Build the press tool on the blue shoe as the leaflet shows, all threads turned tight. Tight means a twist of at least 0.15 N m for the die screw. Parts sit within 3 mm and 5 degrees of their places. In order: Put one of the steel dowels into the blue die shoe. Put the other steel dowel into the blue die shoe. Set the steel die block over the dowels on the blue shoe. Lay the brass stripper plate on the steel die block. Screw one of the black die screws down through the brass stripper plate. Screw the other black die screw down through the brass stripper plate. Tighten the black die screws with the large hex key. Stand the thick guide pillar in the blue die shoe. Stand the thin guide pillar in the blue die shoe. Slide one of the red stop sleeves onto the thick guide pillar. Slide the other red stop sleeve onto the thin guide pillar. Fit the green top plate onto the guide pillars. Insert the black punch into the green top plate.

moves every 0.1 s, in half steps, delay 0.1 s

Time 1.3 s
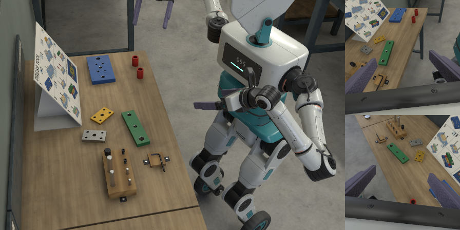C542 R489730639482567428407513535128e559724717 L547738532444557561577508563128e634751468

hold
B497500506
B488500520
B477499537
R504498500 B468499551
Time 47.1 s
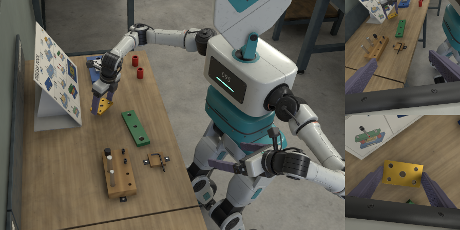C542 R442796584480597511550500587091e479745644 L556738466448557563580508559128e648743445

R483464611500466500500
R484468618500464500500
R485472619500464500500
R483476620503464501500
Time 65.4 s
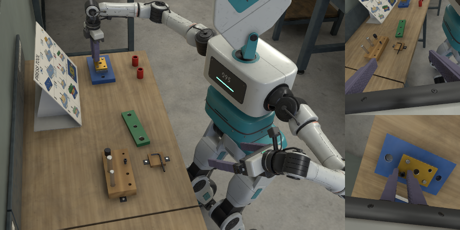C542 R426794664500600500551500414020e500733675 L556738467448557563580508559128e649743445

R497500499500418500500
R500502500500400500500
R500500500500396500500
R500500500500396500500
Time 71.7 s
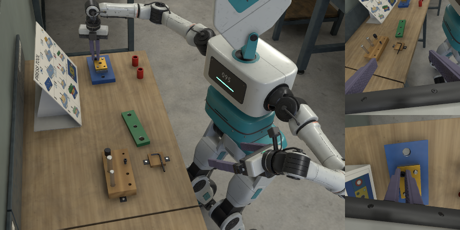C542 R425794664500600500600500491012e500734675 L556738467448557563580508559128e649743445

R500500500500604500500
R500500500500604500500
R500500500500596500500
R500500500500560500500
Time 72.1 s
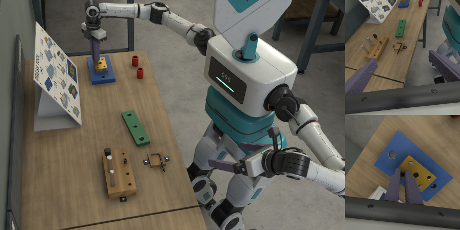C542 R425794664500600500565500424012e500734675 L556738467448557563580508559128e649743445

hold
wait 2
R500500500500500500510
R500500500500500500509
hold
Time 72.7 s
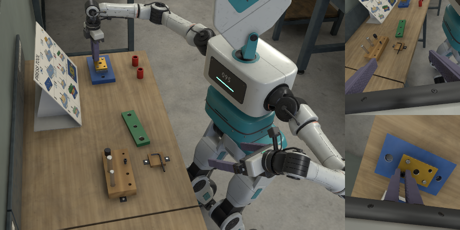C542 R425794664500600500550500414012e500735675 L556738467448557563580508559128e649743445

hold
hold
hold
R500500500500478500500
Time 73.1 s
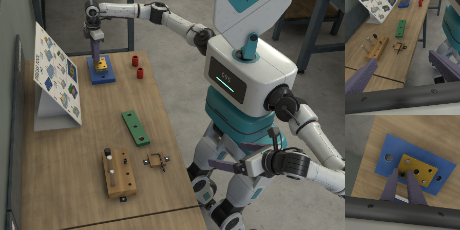C542 R425794664500600500550500414021e500735675 L556738467448557563580508559128e649743445

R500500500500436500500
R500500500500406500500
R500500500500396500500
R500500500500396500500
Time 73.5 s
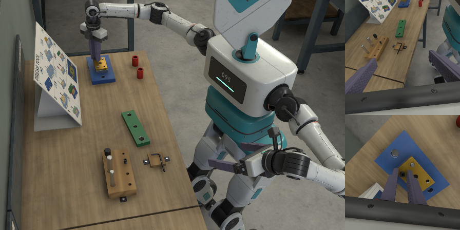C542 R425794664500600500586500450021e500735675 L556738467448557563580508559128e649743445

R500500500500396500500
R500500500500396500500
R500500500500396500500
R500500500500396500500
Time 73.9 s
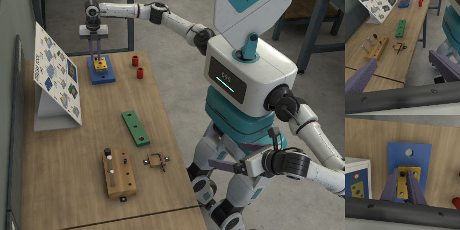C542 R425794664500600500597500526021e499735674 L556738467448557563580508559128e649743445

R500500500500396500500
R500500500501398502500
R500500500501398502500
R500500500500396500500
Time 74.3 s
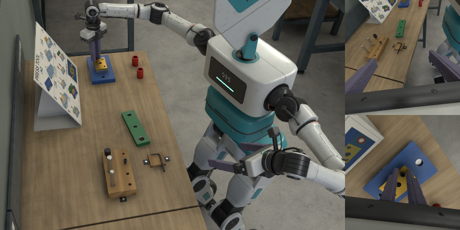C542 R426794664500600500550500586021e500735674 L556738467448557563580508559128e649743445

R498500501500396500500
R498500501500396500500
R500500500500396500500
R502500499500396500500
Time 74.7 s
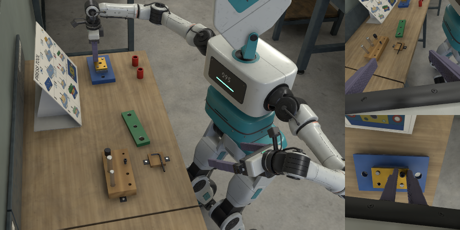C542 R425794664500600500474500597021e499735674 L556738467448557563580508559128e649743445

R500500500500396500500
R500500500500396500500
R500500500500396500500
R500500500500396500500
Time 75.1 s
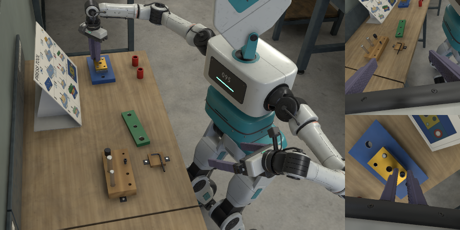C542 R425794664500600500413500550021e499735674 L556738467448557563580508559128e649743445

R500500500500398500500
R500500500500398500500
R500500500500396500500
R500500500500396500500
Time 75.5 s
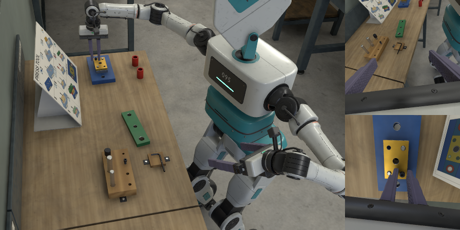C542 R425794664500600500403500474021e499735674 L556738467448557563580508559128e649743445

R500500500500396500500
R500500500500396500500
R500500500500396500500
R500500500500420500500
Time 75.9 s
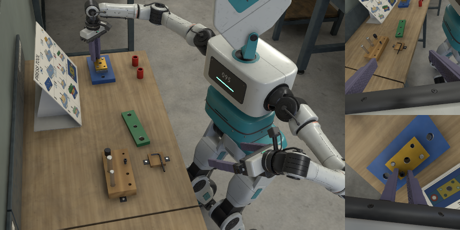C542 R425794664500600500450500413021e499735674 L556738467448557563580508559128e649743445

R500500500500462500500
hold
hold
R500500500500500500479
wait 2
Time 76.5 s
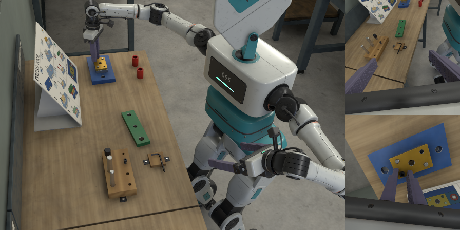C542 R425794664500600500475500403021e499735674 L556738467448557563580508559128e649743445

hold
hold
hold
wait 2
R500500500500544500500
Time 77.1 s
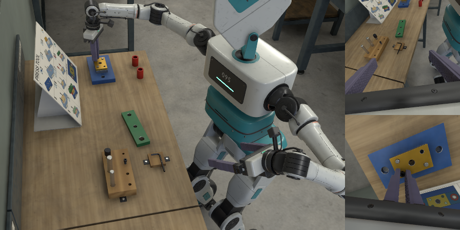C542 R425794664500600500475500403012e499735674 L556738467448557563580508559128e649743445

R500500500500588500500
R500500500500602500500
R500500500500602500500
R500500500500604500500
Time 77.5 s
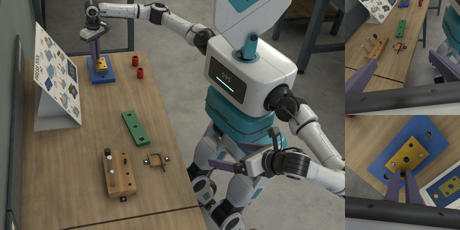C542 R425794664500600500430500428012e499735674 L556738467448557563580508559128e649743445

R499500498500604500500
R499500498500604500500
R499500498500604500500
R499500498500604500500
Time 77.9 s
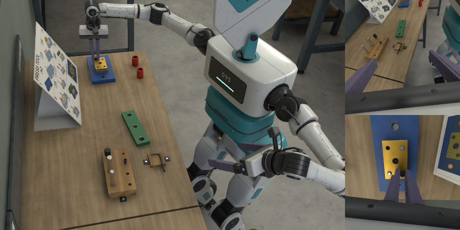C542 R425794664500600500400500499012e499735674 L556738467448557563580508559128e649743445

R499500498500604500500
R499500498498604501500
R499500498498604501500
R499500498500604500500
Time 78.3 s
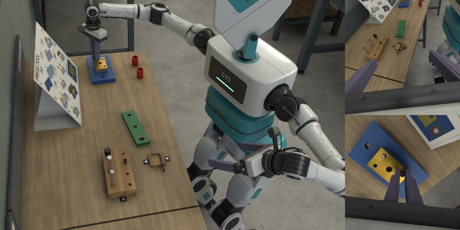C542 R426794664500600500429500570012e500735675 L556738467448557563580508559128e649743445

R497500499500602500500
R497500499498602501500e501496502
R497500499500604500500
R497500499500604500500
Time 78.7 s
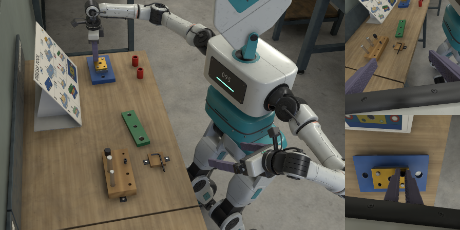C542 R426794664500600500498500600012e499735674 L556738467448557563580508559128e649743445

R498500501500604500500
R498500501500604500500
R498500501500604500500
R498500501501604502500
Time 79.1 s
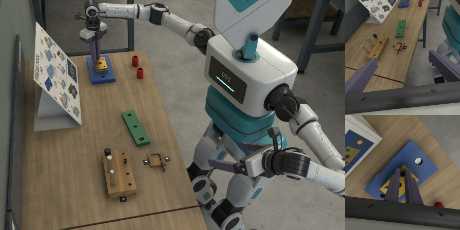C542 R426794664500600500570500572012e499735674 L556738467448557563580508559128e649743445

R498500501501604502500
R498500501500604500500
R498500501500604500500
R498500501500604500500
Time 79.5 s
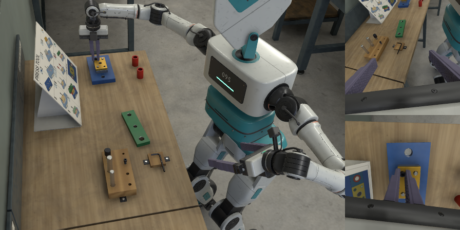C542 R425794664500600500600500501012e499735674 L556738467448557563580508559128e649743445

R500500500500604500500
R500500500500604500500
R500500500500596500500
R500500500500560500500
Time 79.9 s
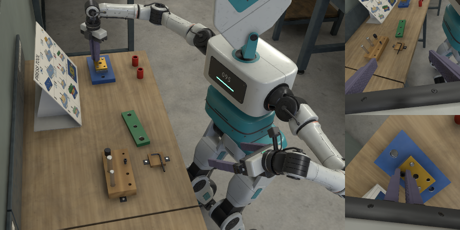C542 R425794664500600500571500430012e499735674 L556738467448557563580508559128e649743445

R500500500500522500500
hold
hold
R500500500500498500510
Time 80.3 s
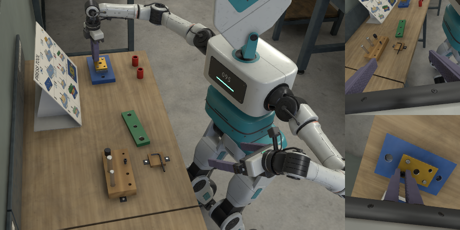C542 R425794664500600500550500413012e499735674 L556738467448557563580508559128e649743445

R500500500500500500508
R500500500500500500500
hold
R500500500500492500500
R500500500500456500500
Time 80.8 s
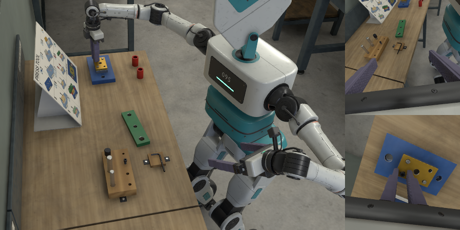C542 R425794664500600500550500414020e499736674 L556738467448557563580508559128e649743445

R500500500500418500500
R500500500500400500500
R500500500500396500500
R500500500500396500500
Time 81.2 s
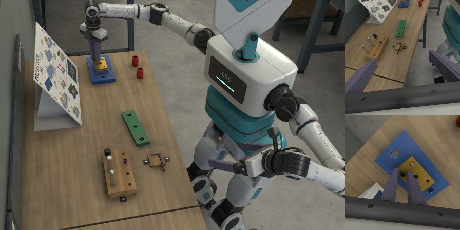C542 R425794664500600500586500450020e499736674 L556738467448557563580508559128e649743445

R500500500500396500500
R500500500500396500500
R500500500501396502500
R500500500501396502500
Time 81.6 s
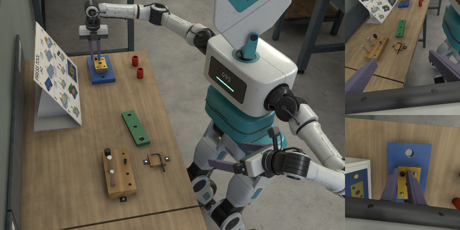C542 R425794664500600500597500526020e499736674 L556738467448557563580508559128e649743445

R500500500500398500500
R500500500500398500500
R500500500500396500500
R500500500500396500500
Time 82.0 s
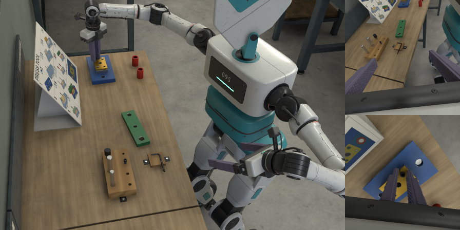C542 R425794664500600500550500586020e499736674 L556738467448557563580508559128e649743445

R500500500500396500500
R500500500500396500500
R500500500500396500500
R500500500500396500500
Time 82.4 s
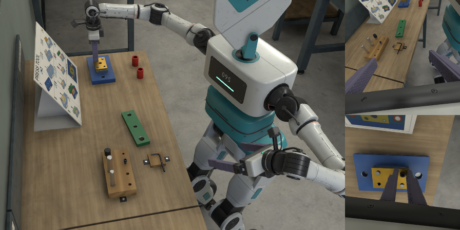C542 R425794664500600500474500597020e499736674 L556738467448557563580508559128e649743445

R500500500500396500500
R500500500500396500500
R500500500500398500500
R500500500500398500500
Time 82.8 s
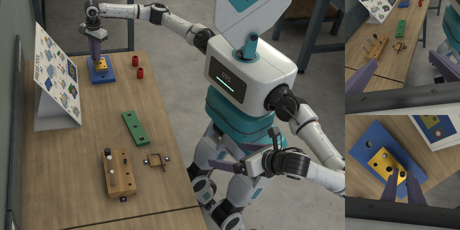C542 R425794664500600500413500550020e499736674 L556738467448557563580508559128e649743445

R500500500500396500500
R500500500500396500500
R500500500500396500500
R500500500500396500500
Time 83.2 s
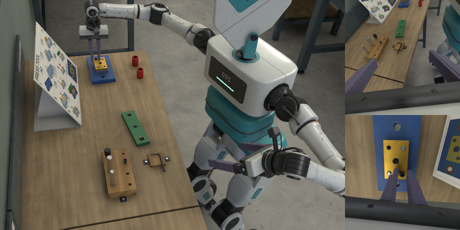C542 R425794664500600500403500474020e499736674 L556738467448557563580508559128e649743445

R500500500500396500500
R500500500500396500500
R500500500500404500500
R500500500500440500500
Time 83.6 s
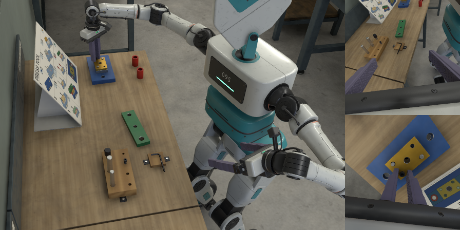C542 R425794664500600500450500413020e499736674 L556738467448557563580508559128e649743445

hold
hold
R500500500500500500480
hold
hold
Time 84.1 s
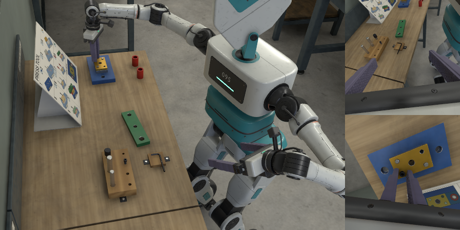C542 R425794664500600500475499403020e499736674 L556738467448557563580508559128e649743445

hold
hold
hold
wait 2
R500500500500544500500
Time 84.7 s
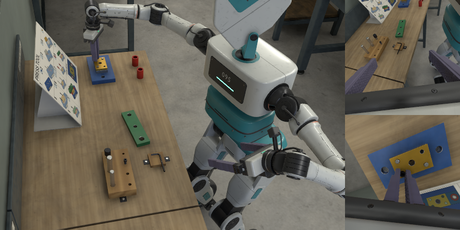C542 R425794664500600500475500403012e499736674 L556738467448557563580508559128e649743445

R500502500500588500500
R500502500500602500500
R500502500500602500500
R499500498500604500500
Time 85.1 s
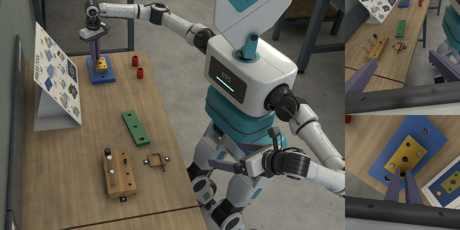C542 R425794664500600500424500435012e500736674 L556738467448557563580508559128e649743445

R499500498500604500500
R499500498500604500500
R499500498500604500500
R499500498498604501500
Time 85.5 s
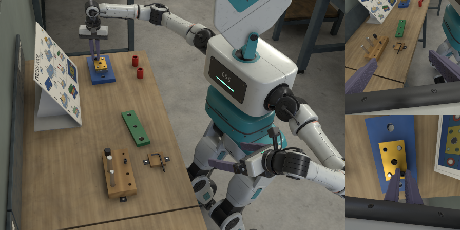C542 R425794664500600500400500509012e499736674 L556738467448557563580508559128e649743445

R499500498498604501500
R499502498498604501500
R499502498500604500500
R499500498500602500500
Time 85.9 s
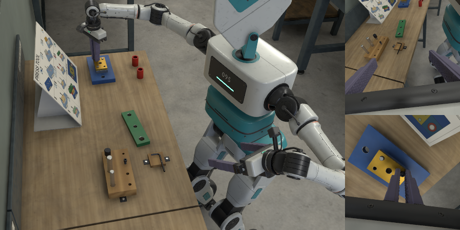C542 R426794664500600500436500577012e500736674 L556738467448557563580508559128e649743445

R497500499498602501500
R497500499498604501500
R497500499500604500500
R497500499500604500500
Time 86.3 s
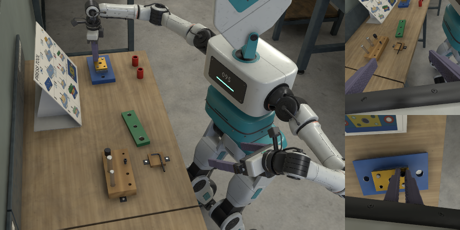C542 R426794664500600500509500600012e499736674 L556738467448557563580508559128e649743445

R498500501500604500500
R498500501500604500500
R498500501500604500500
R498500501500604500500
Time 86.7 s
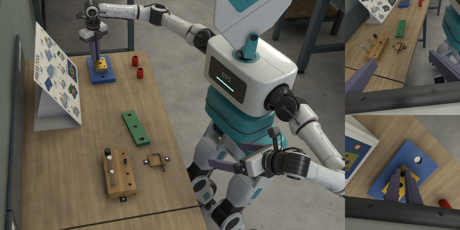C542 R426794664500600500577500564012e499736674 L556738467448557563580508559128e649743445

R498502501500604500500
R498500501500604500500
R498500501500604500500
R500500500500604500500
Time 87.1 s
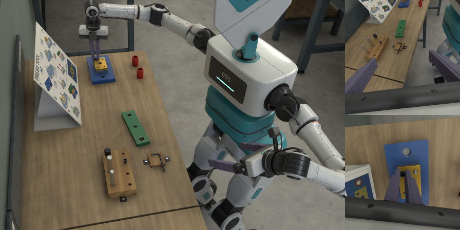C542 R425794664500600499600500491012e499736674 L556738467448557563580508559128e649743445

R500500500502604499500e501496502
R500500500502604499500
R500500500500596500500
R500500500500560500500
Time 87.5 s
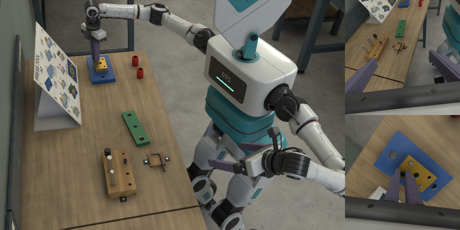C542 R425795664500600500565500424012e499736674 L556738467448557563580508559128e649743445

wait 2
R500500500500500500500
R500500500500500500510
R500500500500500500509
hold
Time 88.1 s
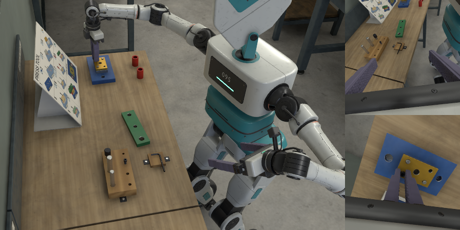C542 R425795664500600500550500414012e499736674 L556738467448557563580508559128e649743445

hold
R500500500500492500500
R500500500500456500500
R500500500500418500500
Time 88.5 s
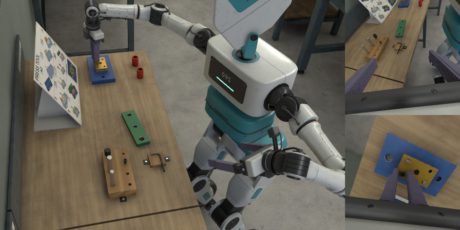C542 R425795664500600500556500417021e499736674 L556738467448557563580508559128e649743445

R500500500500400500500
R500500500500396500500
R500500500500396500500
R500500500500396500500
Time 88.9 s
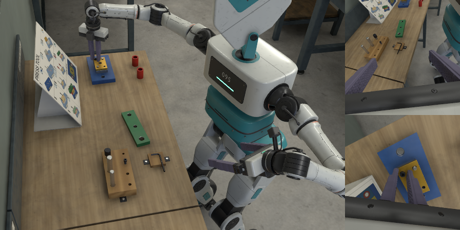C542 R425795664500600500597500477021e499736674 L556738467448557563580508559128e649743445

R500500500500396500500
R500500500500398500500
R500500500500398500500
R500500500501396502500
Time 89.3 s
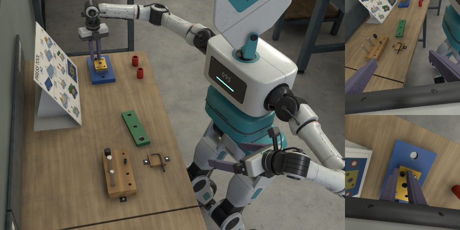C542 R425795664500600500585500552021e499736674 L556738467448557563580508559128e649743445

R500500500499396503500
R500500500500396500500
R498500501500396500500
R500500500500396500500
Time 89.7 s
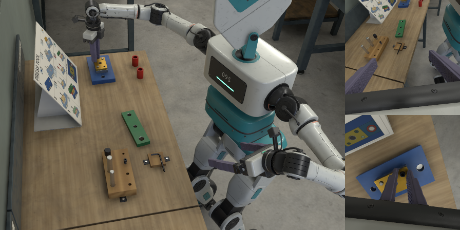C542 R425795664500600500523500597021e500736674 L556738467448557563580508559128e649743445

R500500500500396500500
R500500500500396500500
R500500500500396500500
R500500500500396500500
